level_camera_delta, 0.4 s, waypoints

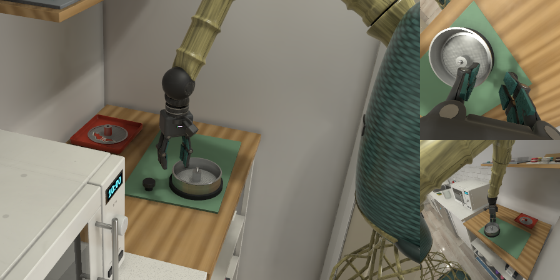R -39 754 1237, 0 100 0, -93 0 -38, 52. Base. Camera 860, 4 48 87, 100 -8 0

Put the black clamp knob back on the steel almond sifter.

R437518482500472500503 B500500500
